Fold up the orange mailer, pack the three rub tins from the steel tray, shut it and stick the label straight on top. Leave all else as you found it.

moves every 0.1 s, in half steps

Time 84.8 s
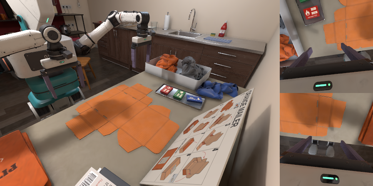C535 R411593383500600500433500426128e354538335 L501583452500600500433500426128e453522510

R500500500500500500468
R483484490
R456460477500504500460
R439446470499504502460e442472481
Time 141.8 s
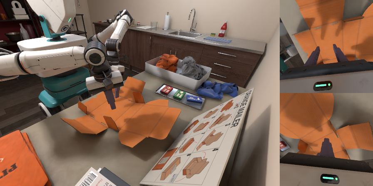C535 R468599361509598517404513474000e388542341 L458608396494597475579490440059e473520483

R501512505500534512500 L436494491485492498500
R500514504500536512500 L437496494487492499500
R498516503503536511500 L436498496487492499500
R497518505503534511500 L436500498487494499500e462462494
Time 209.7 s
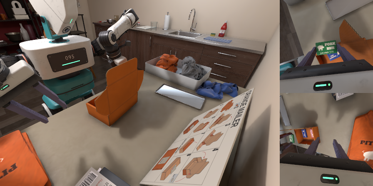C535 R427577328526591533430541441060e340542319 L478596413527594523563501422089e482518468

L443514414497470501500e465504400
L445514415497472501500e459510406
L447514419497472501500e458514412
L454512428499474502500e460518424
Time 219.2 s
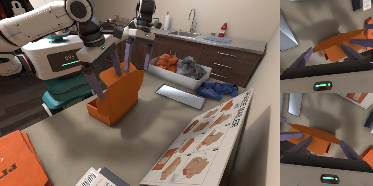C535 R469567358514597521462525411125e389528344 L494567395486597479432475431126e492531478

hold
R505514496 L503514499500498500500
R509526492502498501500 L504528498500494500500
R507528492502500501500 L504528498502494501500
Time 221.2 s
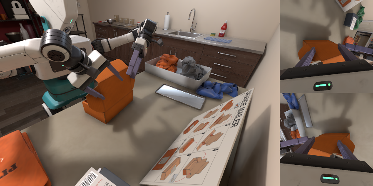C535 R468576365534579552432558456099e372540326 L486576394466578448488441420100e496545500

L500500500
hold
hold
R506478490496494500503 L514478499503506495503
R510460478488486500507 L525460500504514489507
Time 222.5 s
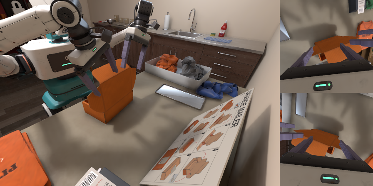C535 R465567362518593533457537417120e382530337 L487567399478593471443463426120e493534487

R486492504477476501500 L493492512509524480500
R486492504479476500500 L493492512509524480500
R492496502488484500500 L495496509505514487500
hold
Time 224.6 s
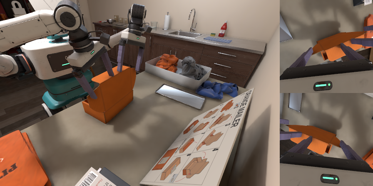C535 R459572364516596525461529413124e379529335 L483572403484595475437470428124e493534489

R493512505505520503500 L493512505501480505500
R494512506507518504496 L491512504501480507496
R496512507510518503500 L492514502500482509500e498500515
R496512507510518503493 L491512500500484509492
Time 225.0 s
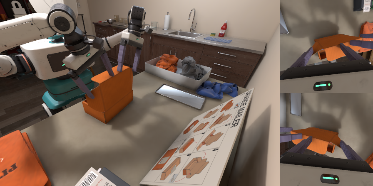C535 R458573366519594530450535421124e375530332 L481573403481593470450464421116e493535493

R497512510508516502500 L491514500500484509500
R499512511511516501487 L493514501499484511495
R498514508512514502500 L492514498499484511500
R500514504512514502494 L494516499499486511493
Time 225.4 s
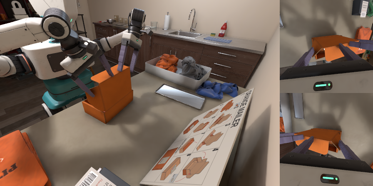C535 R457573368523591535443542429111e371532329 L479573403478591465460458419111e494538498

R502514508513514501500 L493516496496488511500
R502516508514512499492 L493516496495488513493
R503514511517510498500 L492516491492488514500
R504516509517510498500 L493518492491490516500
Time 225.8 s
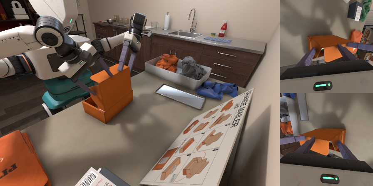C535 R457574370529585544439552440098e367536326 L477574402472585455471448420099e494542503

R508516509519508495500 L494518490487492515500
R510514510520504493500 L494516487486496513500
R508512509512502495500 L496512491493498508500
L498510492501498503497
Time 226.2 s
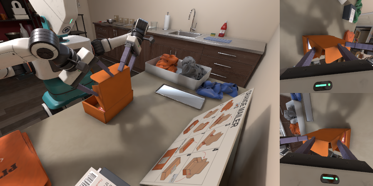C535 R458575372535577554440563450098e363542322 L476575401466577446479438425099e494547508

L499508495503500499509
L499508497503500499500
hold
hold
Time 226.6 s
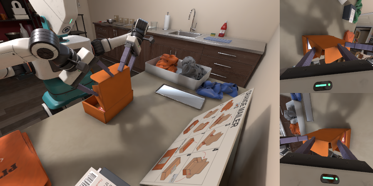C535 R458575372535577554440562449098e363542322 L476575400466577446479438425098e494547508

hold
hold
R489512512500490491500 L484512507493510496500
R474516522501482482500 L470518515483518493500
R470520524500480479500e461524484 L466522520482520492500
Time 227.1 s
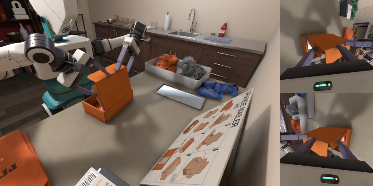C535 R454577374537573557451567445098e359545320 L472577403464573442471432432099e493550512

R471524523497478480500 L469524519484522488500
R474526522495478481500 L470526517485522487500
R474528522493478480507 L470530515486522485507
R476530521493478480500 L471532514486522485500
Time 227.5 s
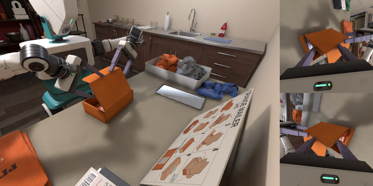C535 R448581378538571559468571437098e352550318 L466581407462570440456429445098e491555519

R477532519489478482511 L473532515488522484510
R476532514485482489500 L477532517497518482500
R474530508480486498500 L482528520506514481500e499488497
R476522505474490508500 L486524520518510480500
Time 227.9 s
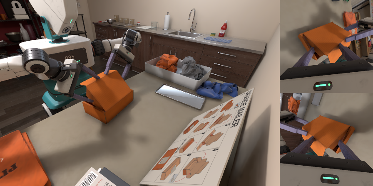C535 R442589381535576555483563424110e349552317 L461588411465576445438437453109e490556522

R477518503471494514497 L489520519525506480500
R478526506479498513500 L486528520522502485500
R474538508485500510500e506482506 L480540519518500489500
R476542509488500509500 L481544517513500494500
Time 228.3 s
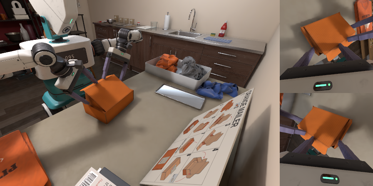C535 R437595383527586542479548415107e353546319 L457595415473587458432452445108e492552516

R482538508490500506500 L486538513510500494500
R491522504494500503500 L492522507
R497508501 L496508502503500499500
R500502500499500502503
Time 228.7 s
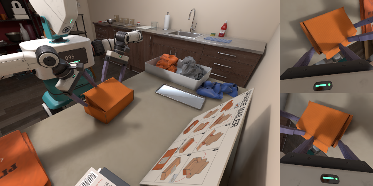C535 R435599384525589539478545413107e353545319 L456599417475588461431455443108e492552515

hold
hold
hold
hold
hold
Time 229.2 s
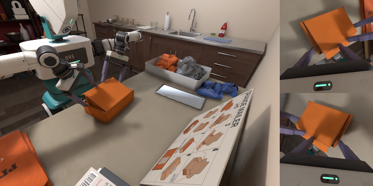C535 R435599384525589539478544413110e354545319 L456599417475588461431455443108e492552515

L510460510495502497504
L524424514489502496506
R500498500501500498500 L545434486481504494500
R503496499503500499500 L562462448474508490509e499500502
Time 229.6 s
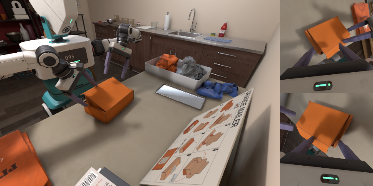C535 R435599384526588539478545413110e353545319 L463587415477584452427452451108e490552519

R505490499503500499500 L566484425469508489500
R506484497504500498500 L559500416469508489511
R509482496505500496500 L541522413469508489500
R510482494506500497500 L519540410469506489500
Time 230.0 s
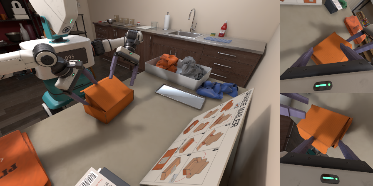C535 R437595383527586542479548415110e353546319 L474589396479573435421449467119e493554515

R510480494506500497500 L500548419471506490500
R513480494505500496500 L488548436474506490500
R513480494505500496500 L479538465479504493500e503514495
R508480498503502499504 L474528490484502496500
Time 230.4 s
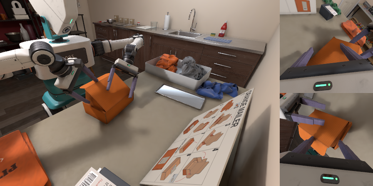C535 R439591382529584546480552417110e352547318 L472597385481563425417449478119e495558510

R489472512495508504500e498470508 L481514501
R468466528486516508510e495444518
R450474539480522514500e498434524
R443486543479524516506e504432530
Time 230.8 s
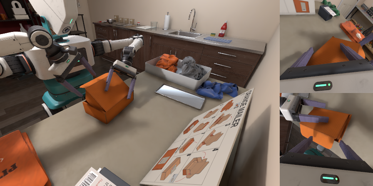C535 R433585387528589535468543416120e352536322 L469599385481560423416449480119e495559512

R443492543479524516500e510432535
R445500540479522516500e517436539
R464536528484516512500e522464526
R483568513492508507500e525494509 L500502500
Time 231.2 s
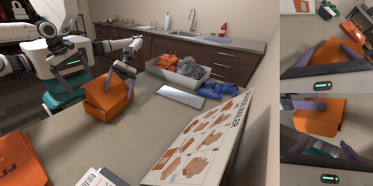C535 R422587395523596516450526417126e355524329 L469599385481560423416449480119e495559512

R495552504e516506500
hold
R500500500500500500500
hold
hold
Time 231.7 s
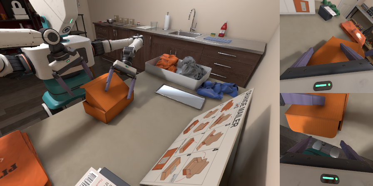C535 R421594396522596515449524417126e357524329 L469599385481561423416449480119e495559512

R511514493
R521528487
R524536486
R525538484
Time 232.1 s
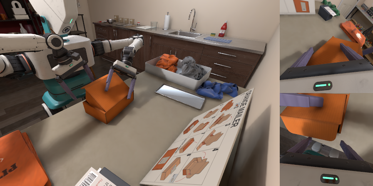C535 R425599394521597515450524417126e360527328 L470599385481560423416449480119e495559512

R530536480500502500500
R533530478 L500504500501502498503
R536520477
R535510479e512504502 L497504501
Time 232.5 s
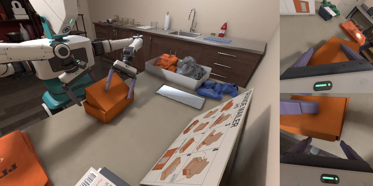C535 R431606390521597515450524417126e364531327 L470599385481560423416449481123e495559511

R525504484 L495508501498502492500
R514498492 L494512503495506485500
R504496498 L493516505497508482500
R500496500 L493518505498508483500
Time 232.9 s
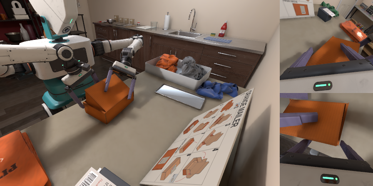C535 R434607388521597515450524417126e365531327 L469600385483559421413453484122e494560513

R495496501 L495514501498506483500
R489496507 L497514501498506483500
R468488521 L497516501502508485500
R451478530 L497518501506506485500
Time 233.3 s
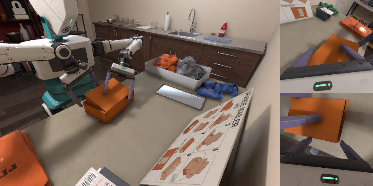C535 R430606390521597515449524417126e363530327 L468603386487560421407465489122e495560512

R462484522 L496518500511506485500
L496518500515506486500
L498518499516506488500
L500516500515504490500
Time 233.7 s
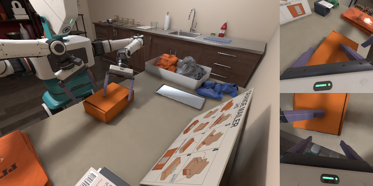C535 R426604393522596515449524418126e361529327 L468605386490567426404474490123e496558507

L500514500512502491500
L501510498509502492500
L501508498507500495500
R500500500
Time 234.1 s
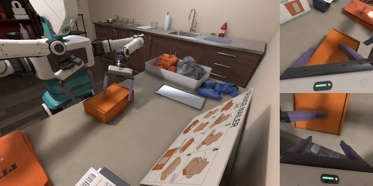C535 R426604393522597515449524418126e361529327 L468607386492573432403480490122e497556503

hold
hold
R500466500 L501462498
R500432500e482474511 L501416498e493458496
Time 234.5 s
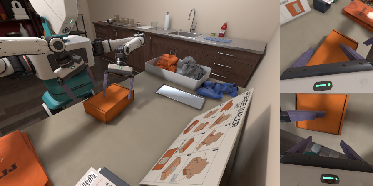C535 R426601393521597515449524418126e360528328 L468604386492573432403480490122e497555502

R499420502e481470512 L501390498e490450497
R499426502e487478511 L500398500e491460495
R500456500e493488508 L500440500e495476497
L500480500
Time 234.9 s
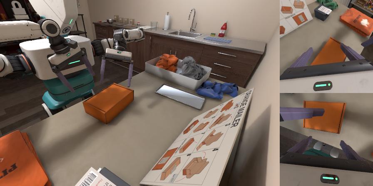C535 R425586393522596515449524418126e357523330 L467584386493574433402481490122e495546502

L501498498
hold
hold
hold
B495500500
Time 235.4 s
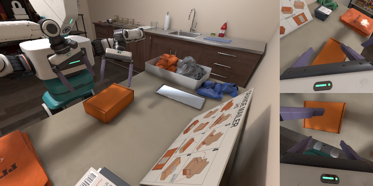C535 R425586393522597515449524418126e357523330 L468584385493573433402481490122e495546502

B483500500
R499498502 B470500500
B464500500
B469500500
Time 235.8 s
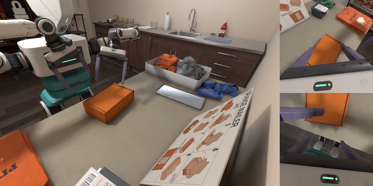C535 R416586402522597515449524418126e349523338 L458584394493573432402481490122e487546509

B484500500
hold
hold
hold
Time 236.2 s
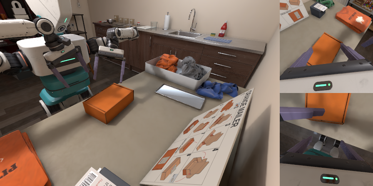C535 R414586403522597515449524418126e346523340 L456584395493573433402481490122e484546512

hold
hold
R514498464503514495497 L512498516505492507489
R525498427504528489500 L522496533509486512479
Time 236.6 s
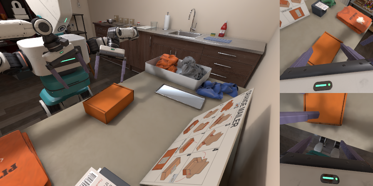C535 R416586398525596515444527422126e344524339 L458584398493575434404478485122e484546513

R529498413506532485500 L527494538511484513500
R529496413504530484500e446524481 L526496540511482513469
R528496415503532486500e452520487 L526496540510482515500
R530496416503532486484e460522489 L528496539510484515489
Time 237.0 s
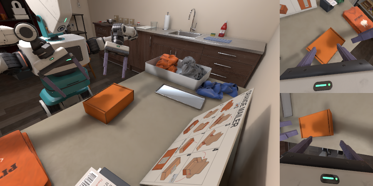C535 R422585381538592512432536436123e333530334 L463583406493578438409470473091e482547519

R530498416503532486500e465522489 L529496537513484514500
R530498416505532487495e468520491 L527496538513484514490
R528498415505532487500 L527496538511482513500
R530500416503532486495 L527496538511482513490
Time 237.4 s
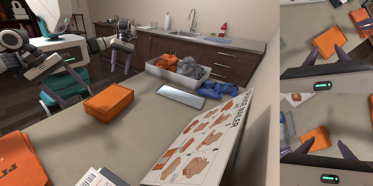C535 R429585360550586504422547459097e326535332 L470581415492583445418463457061e481549524

R530502416503532486500 L527496538510484515500
R528504415504532484495 L527496538510484515490
R530506416504530484500e489514496 L527496538511482513500
R528508415505530487494 L527494538511482513490
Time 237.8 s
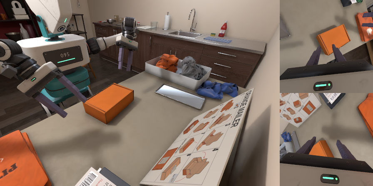C535 R436586341559580494420557480086e323540331 L476580424489586450429458443041e479550527

R529510417505532487500 L526496540513484514500
R529514417503532486495 L527496538513484514490
R530514416504532484500 L527496538511482513500
R529514417504532484495 L527496538511482513490e493496512
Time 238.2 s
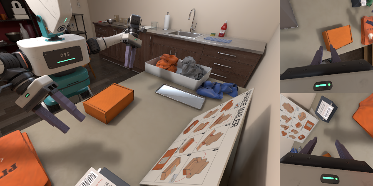C535 R443589322565574482425566502076e324543329 L482579433486588456442456431021e478551530

R529516417503532486500 L527496538510484515500
R529516417503532486495 L527496538511484513489
R529516417505532487500e524506498 L527498538513484514500
R527514416505530487495e529504498 L527496538513484514491
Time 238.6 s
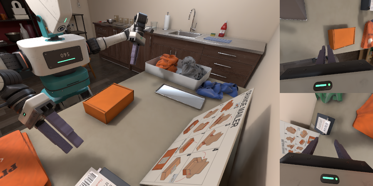C535 R449593303566569469435572522066e329545328 L488579442481590461457457421000e477551531

R528512422503530486500e532508497 L527496541511482513500
R525512432503528486500e532510497 L525494537509484512500
R514506460500516491500 L515498522507490508500
R504502489
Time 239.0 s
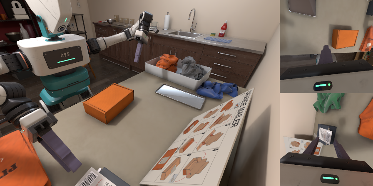C535 R453595291565565461445576533066e335547328 L492578448478590464468458415000e477551532

hold
hold
hold
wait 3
L501500498
